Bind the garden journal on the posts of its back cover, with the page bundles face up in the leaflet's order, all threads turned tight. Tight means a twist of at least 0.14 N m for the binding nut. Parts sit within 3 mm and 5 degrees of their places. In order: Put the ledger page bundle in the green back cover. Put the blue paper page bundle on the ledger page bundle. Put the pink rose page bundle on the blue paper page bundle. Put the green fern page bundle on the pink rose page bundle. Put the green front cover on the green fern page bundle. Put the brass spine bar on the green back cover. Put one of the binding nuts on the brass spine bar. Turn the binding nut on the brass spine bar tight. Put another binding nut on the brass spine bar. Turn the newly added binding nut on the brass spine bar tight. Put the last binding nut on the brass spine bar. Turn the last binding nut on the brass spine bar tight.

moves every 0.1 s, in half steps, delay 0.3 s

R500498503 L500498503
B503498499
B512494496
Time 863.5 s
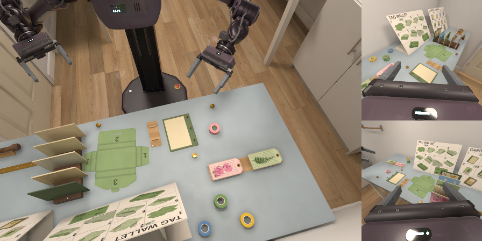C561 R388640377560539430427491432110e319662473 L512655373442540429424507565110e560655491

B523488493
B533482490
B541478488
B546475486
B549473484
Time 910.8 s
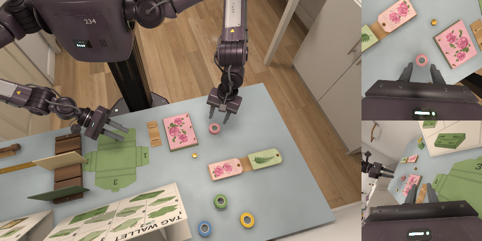C561 R441680336583551478448557437026e313620368 L530689356488597481408496540046e539598441

R385474465469438522500e497444521
R385482465472440519500
R388492465473444515500
R392502467478450511500e516474497
R414508474484462509500e515492490
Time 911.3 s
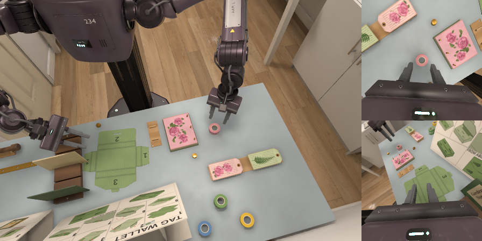C561 R410672326573568501484518403026e305602378 L530689356488597481408496540046e539598441

R440508483491476505500e512502487
R469504492495488504500e509502489
R489502499
R497500503500498500500
hold
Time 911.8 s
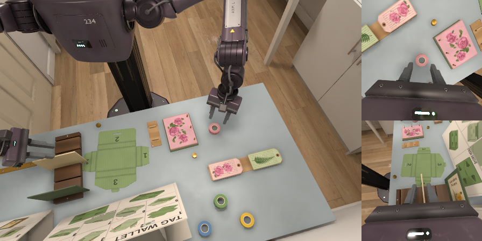C561 R385672318563576515523501403026e307597378 L530689356488597481408496540046e539598441

R498500501
hold
hold
hold
R500518503
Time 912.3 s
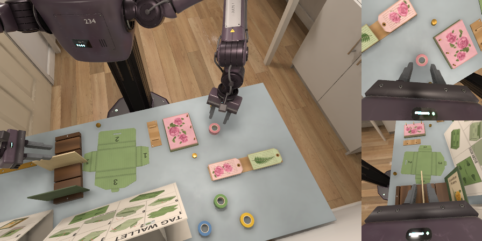C561 R384673318562577516525500403026e308597378 L530689356488597481408496540046e539598441

R498536501498500501500
R497544500
R498542501
R498532501
R498522501500502500474
R497510503
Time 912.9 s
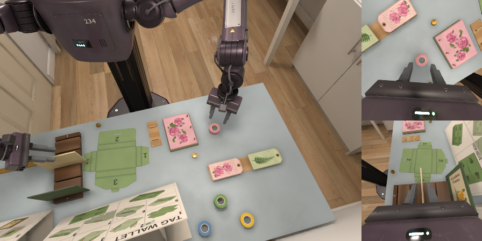C561 R384679317562577516525500403026e308599376 L530689356488597481408496540046e539598441

R497502503
hold
hold
hold
hold
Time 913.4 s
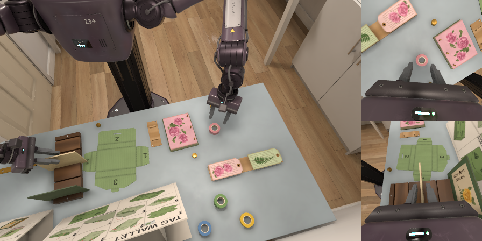C561 R384685317562577515524500403008e308602375 L530689356488597481408496540046e539598441

hold
R500476503
R503454503
R519454510
R543462518
R573464529
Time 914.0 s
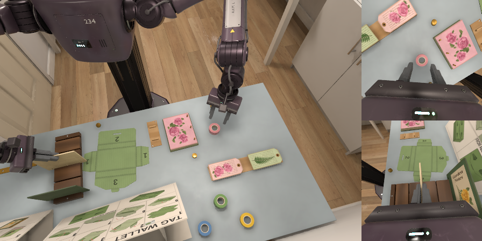C561 R385680317562577515524500403003e308600376 L530689356488597481408496540046e539598441

R595464536500502500500
R609472540503512497500
R615482540510526494500
R615492540519546489500e511530480
R615498538528562483500
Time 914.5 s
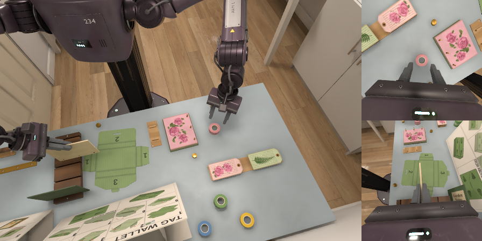C561 R403671324562577515522501403003e311598374 L530689356488597481408496540046e539598441

R614498536534570478500
R610496534537572473500
R606496533539570469500
R604502531542568466500e549562465
R604518531545564461500e558578466
